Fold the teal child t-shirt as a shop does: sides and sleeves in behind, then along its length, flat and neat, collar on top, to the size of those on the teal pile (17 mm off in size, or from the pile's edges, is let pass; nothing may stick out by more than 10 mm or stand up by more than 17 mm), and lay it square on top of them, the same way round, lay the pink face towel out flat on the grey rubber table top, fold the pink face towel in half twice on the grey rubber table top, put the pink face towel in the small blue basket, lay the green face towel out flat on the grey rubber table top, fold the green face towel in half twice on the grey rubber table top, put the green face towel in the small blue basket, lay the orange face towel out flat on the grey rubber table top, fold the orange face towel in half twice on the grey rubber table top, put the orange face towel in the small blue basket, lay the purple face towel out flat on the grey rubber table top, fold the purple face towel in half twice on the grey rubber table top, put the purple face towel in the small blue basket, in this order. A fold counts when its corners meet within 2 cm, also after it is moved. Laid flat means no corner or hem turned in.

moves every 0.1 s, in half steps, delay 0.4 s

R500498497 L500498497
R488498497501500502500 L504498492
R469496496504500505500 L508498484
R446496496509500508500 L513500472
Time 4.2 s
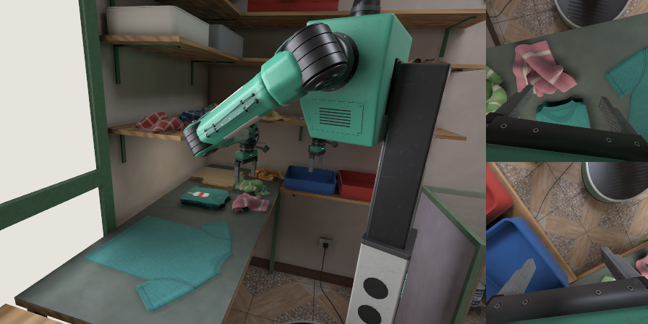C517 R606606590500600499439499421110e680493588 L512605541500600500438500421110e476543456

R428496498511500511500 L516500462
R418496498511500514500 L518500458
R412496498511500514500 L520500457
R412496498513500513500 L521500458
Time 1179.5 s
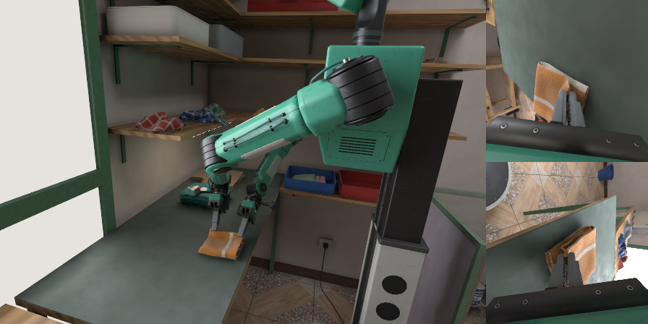C517 R510640475471560425483420442005e568560584 L484638482496573432521567571004e491550440

R503502498
R503504498
R503504498
R502504496
R502504496
R502496496
hold
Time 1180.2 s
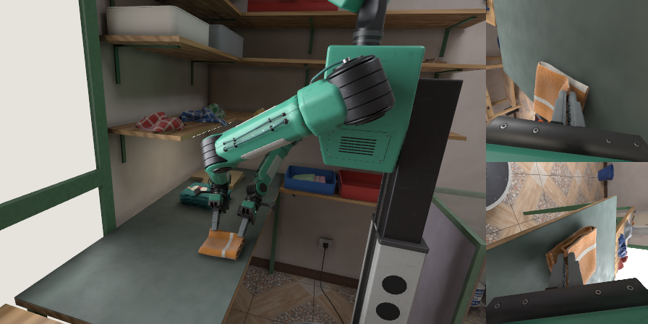C517 R510641475471560425483420442005e568560584 L484638482496573432521567571004e491550440

hold
hold
hold
hold
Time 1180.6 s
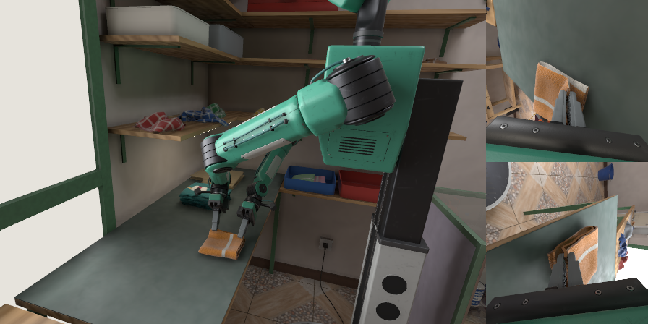C517 R510642475471560425483420443005e567560584 L484638482496573432521567571004e491550440

R503498498 L503500500
R506498501 L502502503
R504498502 L502502503
R504498502 L502502503
R504498502 L504502502
R504498502 L503502500
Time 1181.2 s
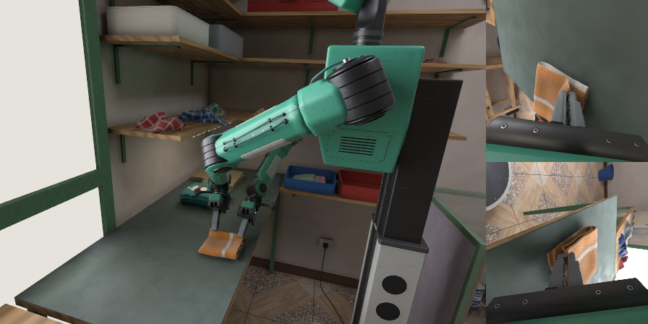C517 R510641475471560425483420443005e567560584 L484638482496573432521567571004e491550440

R504496502 L501502502
R504496502 L502500503
L504500502
hold
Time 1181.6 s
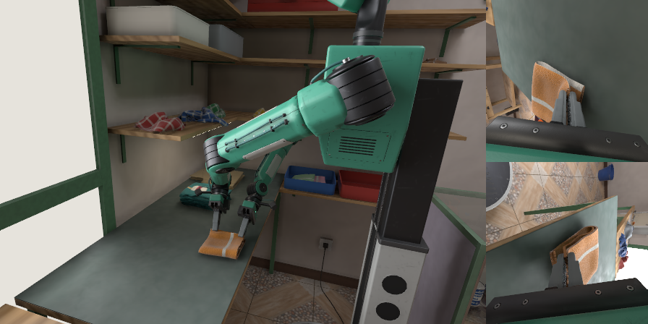C517 R510642476471560425483420442005e567559585 L484639484496573432521567571004e493551442

hold
hold
R501492494498502501500 L500494497
R502488493497502502500e510506500 L499490496
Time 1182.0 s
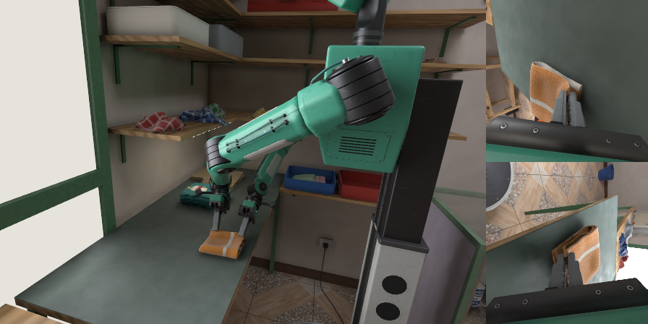C517 R511642477471560425483420443005e567558585 L485640485496573432521567571004e494552443

R501488489494500502500e516512498 L498490491
R499490483492498503500e517520492 L499492488
R497492480491498502500e521528488 L497494487
R498496481491498502500e527532486 L497496487
R500502487e525528486 L498500491
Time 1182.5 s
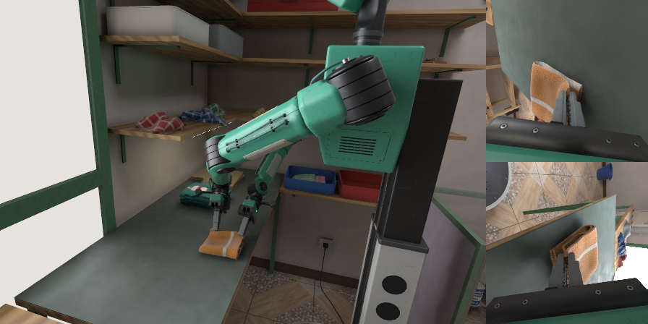C517 R511641477470559425483419444005e569558585 L484639485496573432521567571004e493551442

R502508496e519522488 L500504497
R503512500e514516492 L503504500
R503510500e509514493 L503502500
R502506499e506508495
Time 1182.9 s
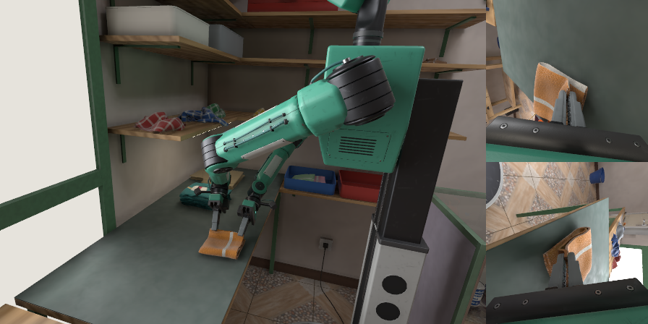C517 R510640474471554421485416448005e573563583 L484638482496573432521567571004e491550440

Re502504496
R503502498500500500500
L500500497
hold
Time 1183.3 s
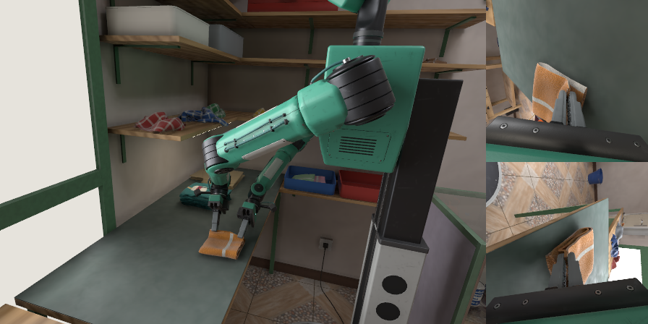C517 R510642474470553420485415449005e576566582 L484639483496573432521567571004e492551441

hold
hold
R502504499
R503506500
